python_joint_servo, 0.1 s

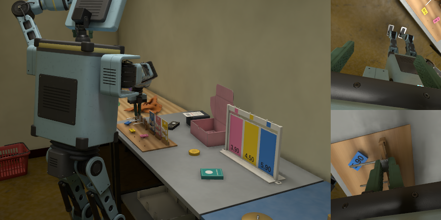R joints 94 -15 -118 40 107 -69 -5, 519 71 71, -1 0 -100, 85 -53 0, 12. L joints 2 137 50 109 -33 100 -130, 270 247 557, 0 0 -100, 0 -100 0, 110. Torso joints 509. Base. Camera -1227 -1265 747, 80 52 -28, 54 -84 0
right.servo_j([1.633, -0.255, -2.062, 0.705, 1.872, -1.201, -0.090])
right.gripper.move(0.012)
left.servo_j([0.034, 2.384, 0.880, 1.900, -0.579, 1.754, -2.271])
left.gripper.move(0.110)
torso.move(0.509)
base.move(0.000, 0.000, 0.000)

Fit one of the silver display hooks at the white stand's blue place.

right.servo_j([1.668, -0.237, -2.046, 0.751, 1.874, -1.217, -0.069])
right.gripper.move(0.000)
